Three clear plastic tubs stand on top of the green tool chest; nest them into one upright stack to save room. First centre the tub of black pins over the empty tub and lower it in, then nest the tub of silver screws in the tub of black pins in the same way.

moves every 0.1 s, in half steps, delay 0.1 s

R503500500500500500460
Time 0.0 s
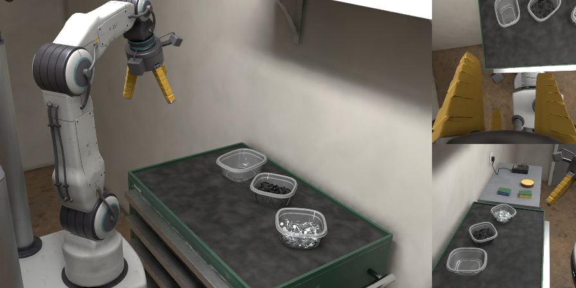C525 R463604551514593534570515430101e432567472

R508504500501512504460
R516510501504530510460
R524518504507554516460
R533524504510574524460
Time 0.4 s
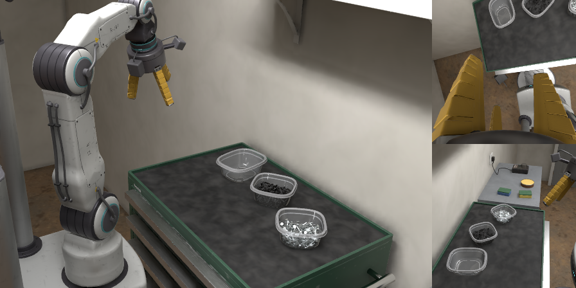C525 R465605552514593534557520420090e432567472

R540530506511588528460
R545532506514598531460
R548534506517604531463
R548534506517606531500
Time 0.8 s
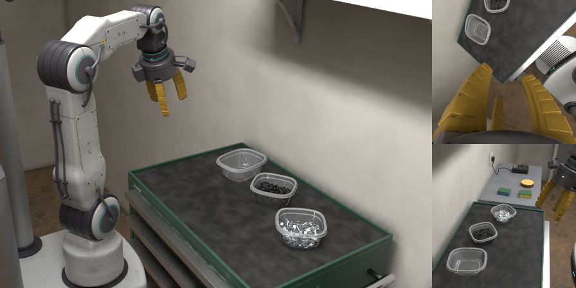C525 R473612553517593532488534407057e433566475

R548534506517604531500
R547534507518604530500
R545534506518604530500
R547534504520604528500
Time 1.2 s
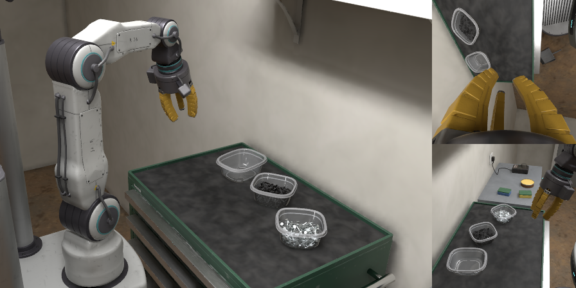C525 R482619555519594530419532451034e435566480

R547534504520604528500
R547534504520604528500
R547534507521602527500
R545534506521602527500
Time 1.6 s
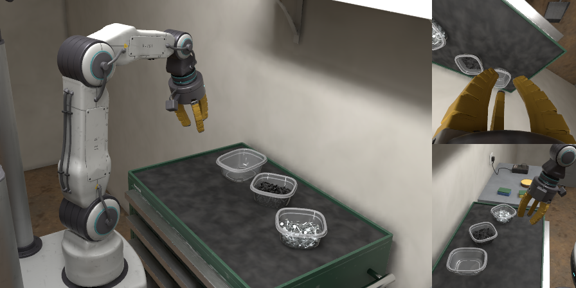C525 R492627557521594528405513529034e439566486

R545534506523602528500
R545534506523602528500
R545534506523602525500
R545534506523600525500
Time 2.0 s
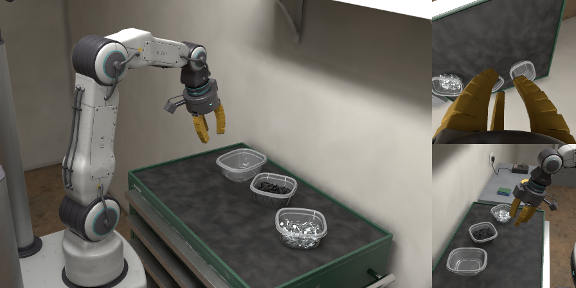C525 R500634558522594527445490583034e444567492

R545534506523600525500
R545534506524602524500
R545534506524602524500
R545532506524600524500
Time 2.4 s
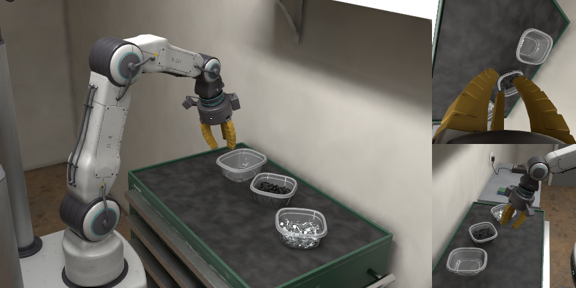C525 R511643560524594525531468590034e451569497

R544534504524600524500
R544534504524600524500
R544534507525600523500
R544536507525598523500
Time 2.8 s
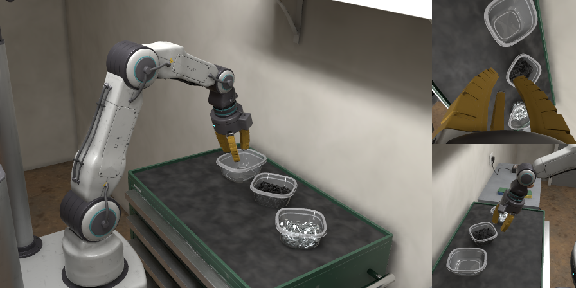C525 R520650562525594523588468536034e458572503

R544544507523590520500
R541550510520576517500
R531546509514552511500
R518536504506524506500
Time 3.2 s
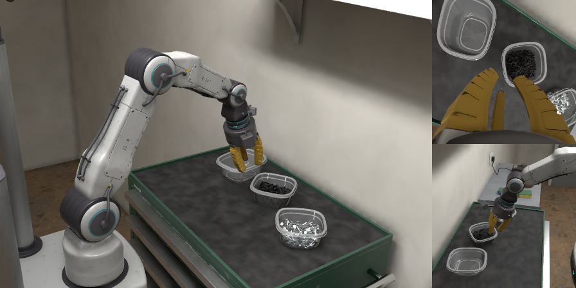C525 R529660564525594523594481472034e467577509

R510522501501508501500
R506510500
R503504500
R501502499501500499500
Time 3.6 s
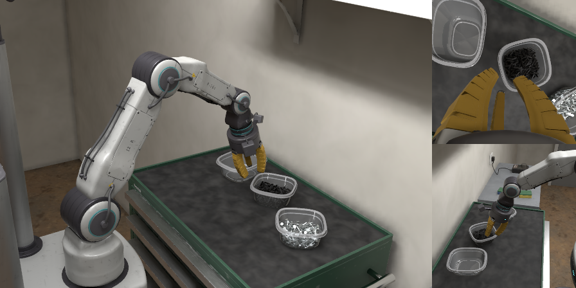C525 R531665565525594522592483466034e470580511

hold
hold
hold
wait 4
R506516506
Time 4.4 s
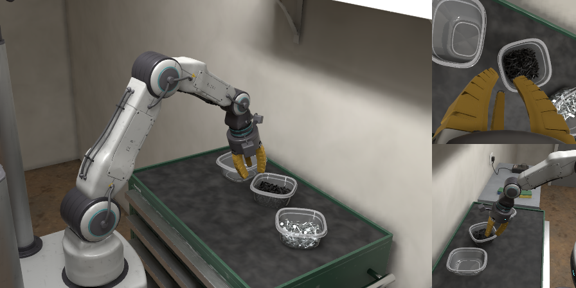C525 R531665565526594523592483465034e470580511

R511534511499498501500
R513542513
R513540513
R510534510
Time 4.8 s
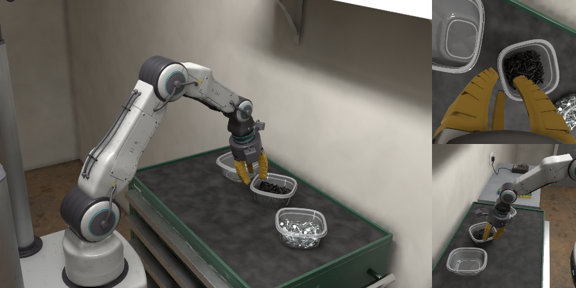C525 R533672568525594522593483466034e473583514

R508528506501500499475
R504516501
hold
hold
